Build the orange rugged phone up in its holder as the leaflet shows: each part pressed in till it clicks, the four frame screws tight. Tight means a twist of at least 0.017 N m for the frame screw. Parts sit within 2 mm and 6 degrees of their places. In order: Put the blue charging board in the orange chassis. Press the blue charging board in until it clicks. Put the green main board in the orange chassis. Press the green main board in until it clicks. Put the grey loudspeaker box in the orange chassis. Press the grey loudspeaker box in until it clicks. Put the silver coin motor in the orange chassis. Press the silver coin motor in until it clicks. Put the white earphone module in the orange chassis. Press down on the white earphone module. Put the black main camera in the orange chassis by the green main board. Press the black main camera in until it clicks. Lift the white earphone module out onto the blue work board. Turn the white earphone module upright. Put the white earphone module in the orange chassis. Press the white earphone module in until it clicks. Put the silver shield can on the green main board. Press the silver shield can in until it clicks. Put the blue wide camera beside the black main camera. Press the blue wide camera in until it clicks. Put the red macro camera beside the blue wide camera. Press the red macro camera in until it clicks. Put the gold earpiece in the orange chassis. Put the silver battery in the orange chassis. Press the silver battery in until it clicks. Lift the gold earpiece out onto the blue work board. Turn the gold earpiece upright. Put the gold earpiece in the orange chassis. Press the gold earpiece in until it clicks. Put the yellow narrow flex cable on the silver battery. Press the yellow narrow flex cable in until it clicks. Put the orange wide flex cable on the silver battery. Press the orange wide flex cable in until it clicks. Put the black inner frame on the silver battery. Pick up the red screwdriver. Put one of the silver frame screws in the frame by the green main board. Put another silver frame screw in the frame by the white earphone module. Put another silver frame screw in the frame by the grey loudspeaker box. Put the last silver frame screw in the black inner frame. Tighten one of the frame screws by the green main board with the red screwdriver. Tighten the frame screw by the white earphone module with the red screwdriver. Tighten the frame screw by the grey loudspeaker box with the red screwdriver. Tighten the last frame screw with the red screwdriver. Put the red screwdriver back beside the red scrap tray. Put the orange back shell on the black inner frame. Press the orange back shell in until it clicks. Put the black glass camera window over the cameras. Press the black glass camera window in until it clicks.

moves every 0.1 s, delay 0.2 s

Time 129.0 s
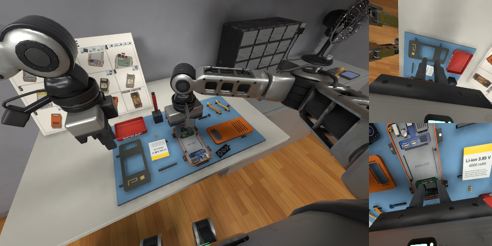C547 R501599328500600500409500459031e573546319 L456571298500600500460500592019e392512265 E485547

hold
hold
R499500500500500500469
hold
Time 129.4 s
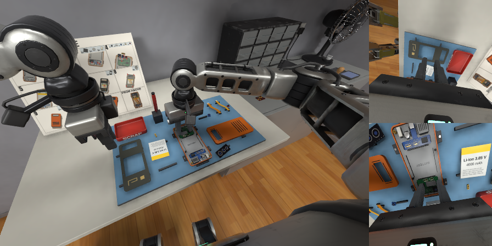C547 R501596328500600500409500459031e573545319 L456571298500600500460500592019e392512265 E485547

R500500500
hold
R500501500
R500505500
R500509500
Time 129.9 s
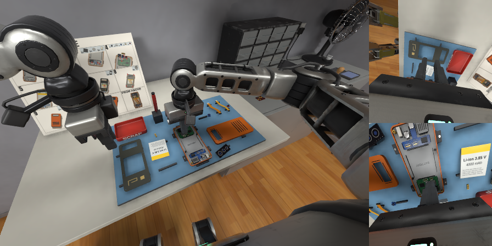C547 R501596328500600500409500459000e573545319 L456571298500600500460500592019e392512265 E485547

R500509501
R500508500
R500510500
R500514500
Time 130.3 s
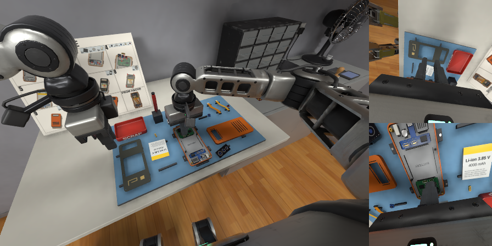C547 R501599328500600500409500459000e573546319 L456571298500600500460500592019e392512265 E485547

R500514500
R500513500
R500508500 L499501502
R500503500
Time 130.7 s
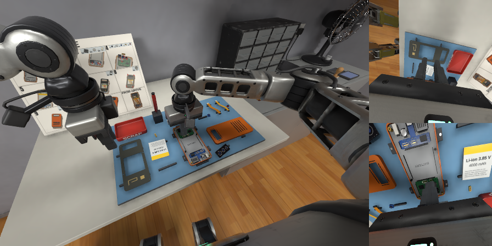C547 R501599329500600501409500459000e572546319 L456572298500600500460500591019e392513266 E485547

R500502500
hold
hold
hold
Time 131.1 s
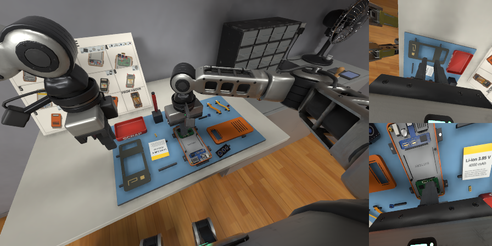C547 R501599328500600500409500459000e573546319 L456572298500600500460500592019e392512265 E485547

R500494500
R501486501500501500500
R506483506500510500500
R512486511500520501521
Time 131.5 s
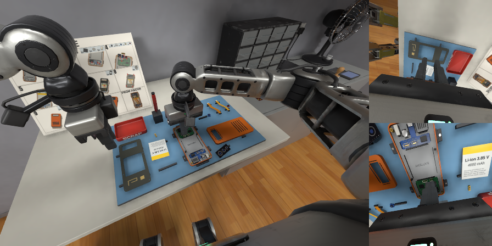C547 R501597328500600500409500460000e573546319 L456571298500600500460500591019e392512265 E485547

R518490516500531500500
R520493518500539500500e516494496
R520496518500542500500 L500500500
R520498518500543500500
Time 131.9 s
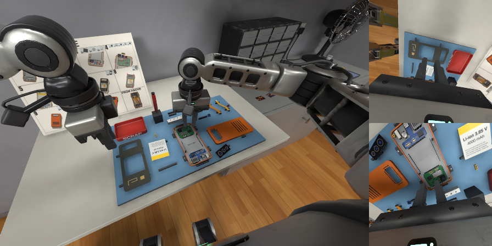C547 R507591333500600500400500495021e576543318 L456571298500600500460500592019e392512265 E485547

R520500518500543500500
R520500518500542500500
R520501518500542499500
R520502518500542499500
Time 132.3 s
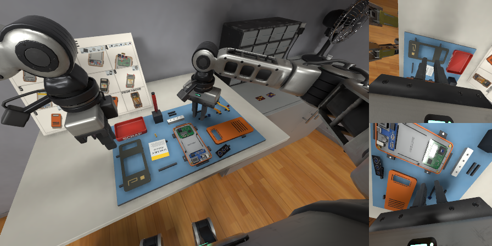C547 R516591341499600500418500557021e583542316 L456571298500600500460500591019e392512265 E485547

R520504518500542500500e509499496
R520506517500540500500
R517507515500532500500
R513508512500522500500
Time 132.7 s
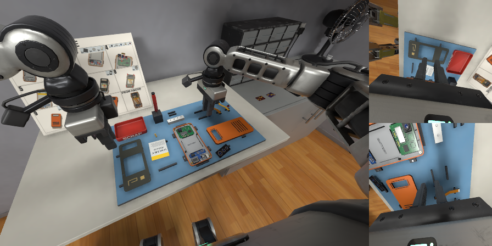C547 R525592349500600500468500595021e587543314 L456571298500600500460500592019e392512265 E485547

R507506507501511500500
hold
R500500500500500500500
hold
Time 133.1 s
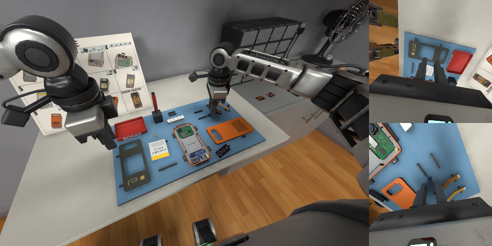C547 R529595353500600500495500600021e589544313 L456571298500600500460500592019e392512265 E485547

hold
R500505500
R500510500
R500513499
R500512499
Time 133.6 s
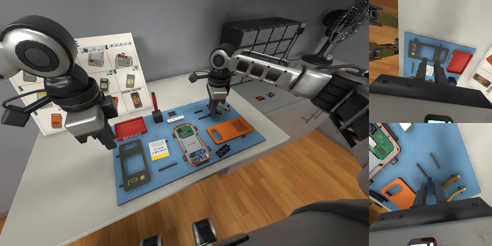C547 R530596354500600500495500600021e589544313 L456571298500600500460500592019e392512265 E485547

R500508500
R500504501
R500502500
hold
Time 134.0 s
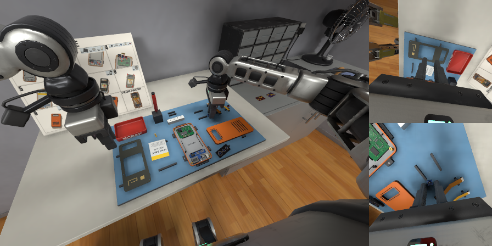C547 R529600353500600500495500600021e589546312 L456571298500600500460500592019e392512265 E485547

R500500500500500500496
hold
R500500500500500500494
hold
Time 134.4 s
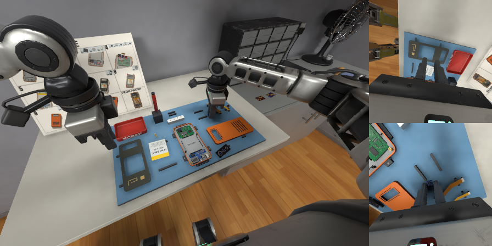C547 R529601353500600500495500600017e589546312 L456571298500600500460500592019e392512265 E485547

R500500500500500500497
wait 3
R500493500
R499485499
R491482493500497500500
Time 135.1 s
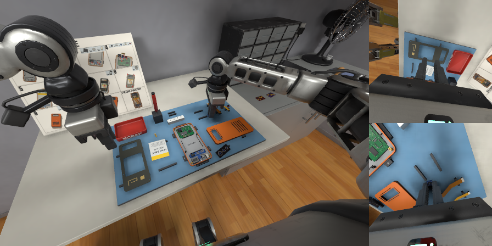C547 R529600353500600500495500600011e589546312 L456571298500600500460500592019e392512265 E485547

R481483486500493500500
R469487478500488500500
R461492472500484500500e479497510
R459497470500483500500
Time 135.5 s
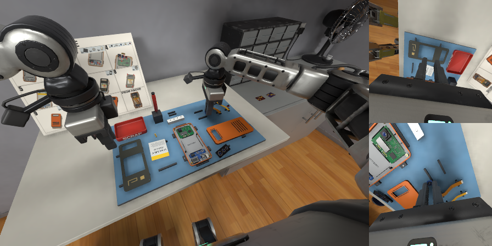C547 R524593349500600500488500599011e587544314 L456571298500600500460500592019e392512265 E485547

R461502472500484500500
R469507478500487500500
R478509484500492500500
R489507491499496500500
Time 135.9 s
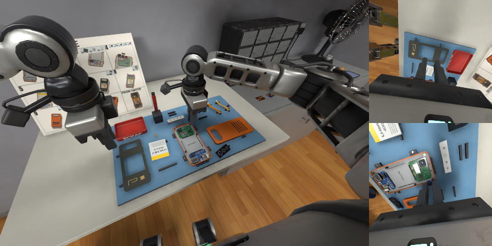C547 R507592337500600500464500593011e577544318 L456572298500600500460500591019e392512265 E485547

hold
hold
hold
R500505501
R500511501
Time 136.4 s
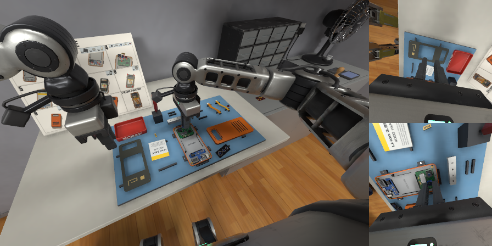C547 R502595333500600500459500591011e573546319 L456572298500600500460500592019e392512265 E485547

R500510501
R500506500
R500503500
R500502500500500500506
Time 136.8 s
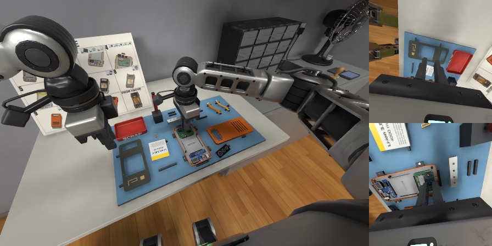C547 R502598334500600500459500591011e573548318 L456572298500600500460500592019e392512265 E485547

hold
hold
hold
R500498500
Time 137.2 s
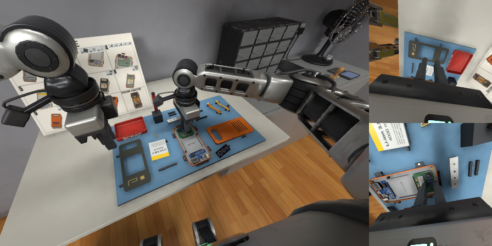C547 R502599334500600500459500591017e573548318 L456572298500600500460500592019e392512265 E485547

R500492500
R500486500
R500489500
hold
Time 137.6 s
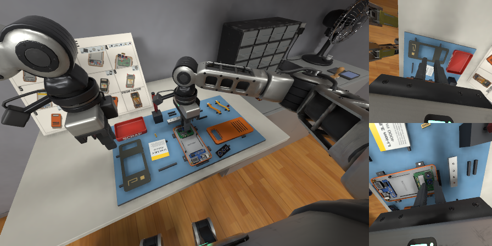C547 R502597334500600500459500591017e573548318 L456572298500600500460500591019e392512265 E485547

hold
R500500500500500500483
hold
hold
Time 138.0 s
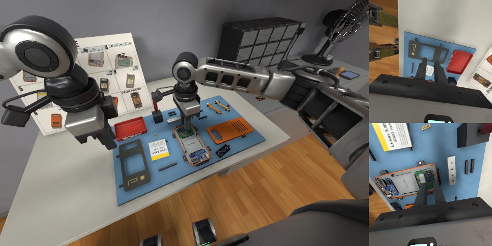C547 R502595334500600500459500591016e573546319 L456572298500600500460500592019e392512265 E485547

hold
R500501500
R498504499
R496507499
R497507499
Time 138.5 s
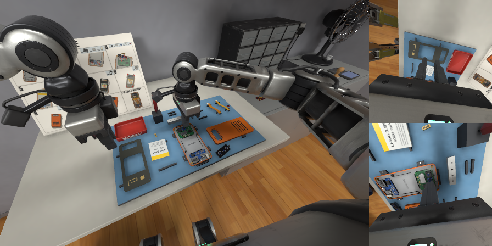C547 R502595334500600500459500591000e573546319 L456572298500600500460500592019e392512265 E485547

R499506500
R500506500
R500507500
R501510499
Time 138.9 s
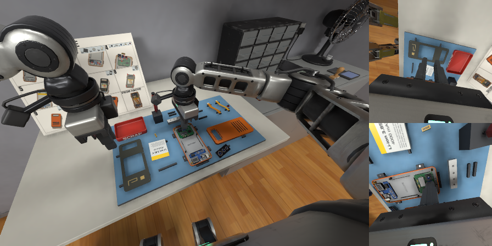C547 R501598334500600500459500591000e572548318 L456572298500600500460500592019e392512265 E485547

R501514499
R501514499
R501513499
R501508499
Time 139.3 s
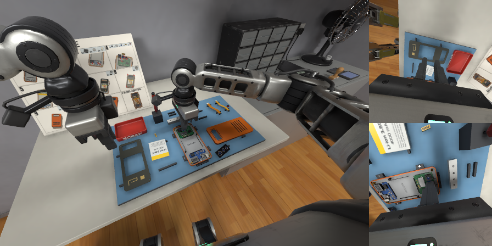C547 R501598334499600501459499591000e572548319 L456572298500600500460500592019e392513266 E485547

R501504499
R501503499
hold
hold
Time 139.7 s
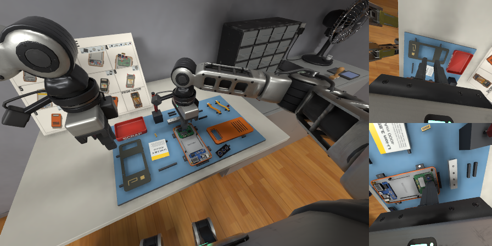C547 R501598334500600500459500591000e572548318 L456572298500600500460500592019e392512265 E485547

hold
R500494500
R502486501
R511483508
R523486515500498500518e517487498
R535490524500496500500
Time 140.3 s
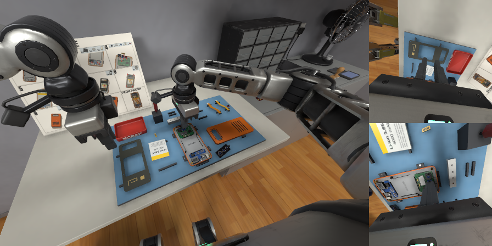C547 R502595334500600500459500591000e572547319 L456571298500600500460500592019e392512265 E485547

R543494530500495500500
R546497532500494500500
R546499533500494500500
R547501533500494500500
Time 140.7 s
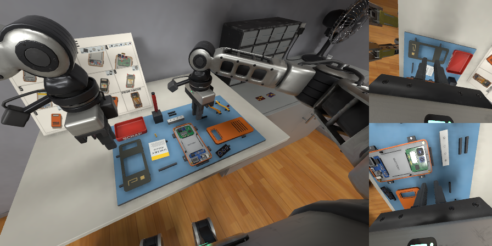C547 R516590343500600500454500589018e582543316 L456571298500600500460500592019e392512265 E485547

R547503532501494500500
R546505531501494500500
R543507530500494499500
R534509524500496499500
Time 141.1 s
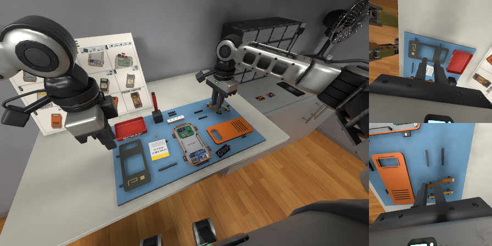C547 R536591358499600500446500584018e592541312 L456571298500600500460500592019e392512265 E485547

R524509517501498500500
R513505509501499500500
hold
hold
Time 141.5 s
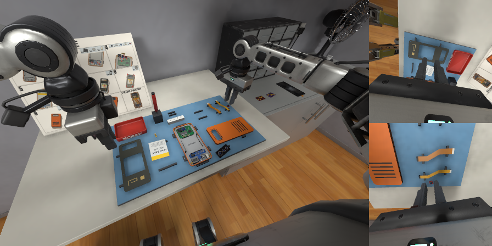C547 R551594368500600500441500581018e594542310 L456572298500600500460500591019e392512265 E485547

hold
hold
hold
R499501500
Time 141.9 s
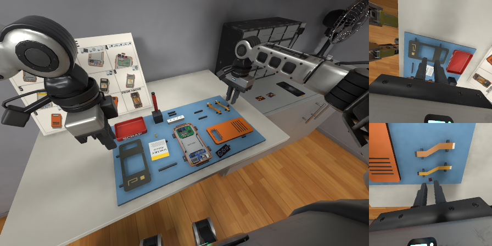C547 R553594369500600500441500581018e594542310 L456572298500600500460500592019e392512265 E485547

hold
R499500500
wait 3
R500506500e500497501
R500511500500499500500
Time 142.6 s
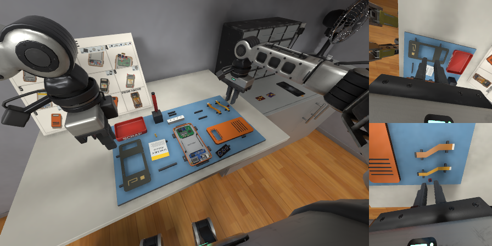C547 R552595369500600500441500581018e594542310 L456572298500600500460500592019e392512265 E485547

R501512500
R501511500
R500508500
R499505500
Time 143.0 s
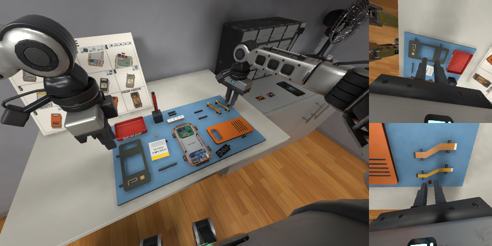C547 R552598369500600500440500580018e594542310 L456571298500600500460500592019e392512265 E485547

hold
hold
R501500500500500500496
hold
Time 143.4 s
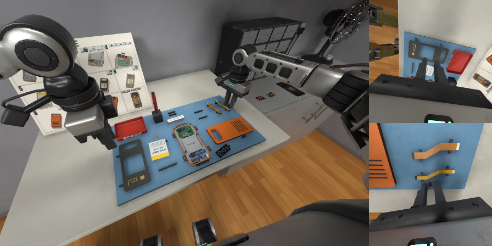C547 R552600369500600500440500580018e594543310 L456571298500600500460500592019e392512265 E485547

R500500500
hold
R500500500500500500495
hold
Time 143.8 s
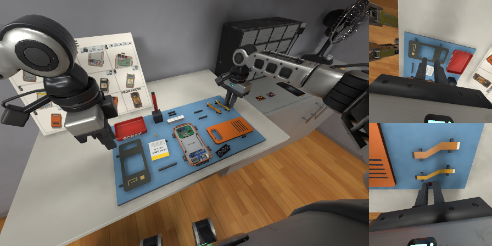C547 R552600369500600500440500580014e594543310 L456571298500600500460500592019e392512265 E485547

R500500500500500500497
hold
hold
hold
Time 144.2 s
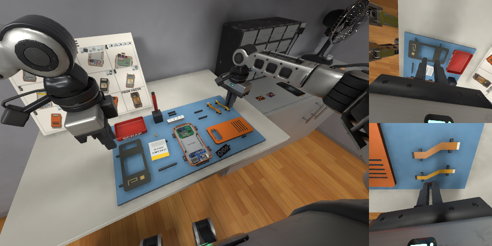C547 R552600369500600500440500580008e594543310 L456571298500600500460500592019e392512265 E485547

R500492500
R498485499
R490483493500501500500
R480486485500503500500
R469489477500504500500
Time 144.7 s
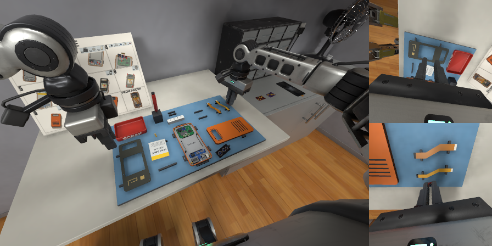C547 R551596369500600500441500580008e594542310 L456571298500600500460500592019e392512265 E485547

R460492472500505500500
R457495469500506500500
R457497469499506500500
R457499469499506500500
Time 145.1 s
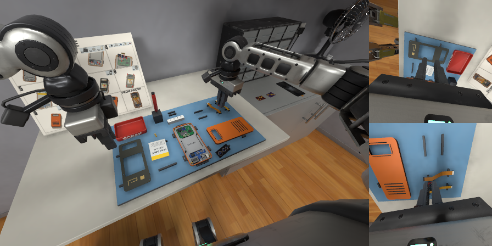C547 R537592358500600501446499584008e593541311 L456571298500600500460500592019e392512265 E485547

R456501469500506500500
R457503470500506500500e476503510
R460505471499506500500
R468507477499504501500
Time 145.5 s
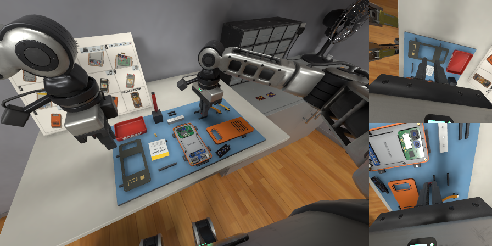C547 R518592344500600501454500589008e585543315 L456571298500600500460500592019e392512265 E485547

R478508484500502501500
R489506491500501500500
hold
hold
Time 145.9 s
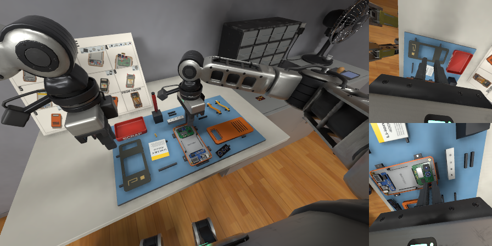C547 R505595335500600500459500591008e576546318 L456571298500600500460500592019e392512265 E485547

hold
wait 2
R500499501
hold
hold
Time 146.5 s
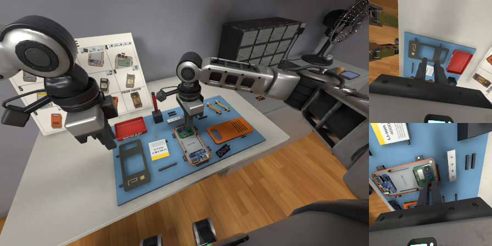C547 R505595335500600500459500591008e575546318 L456571298500600500460500592019e392512265 E485547

hold
R500506500
R500511500
R500511500
R500507499
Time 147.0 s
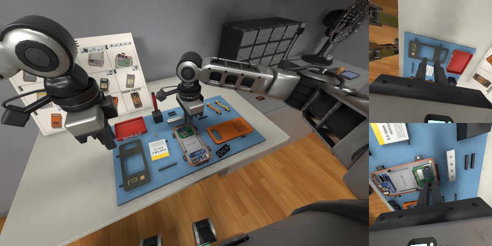C547 R505596335500600500459500591008e575546318 L456571298500600500460500592019e392512265 E485547

hold
R500501500500500500506
hold
hold
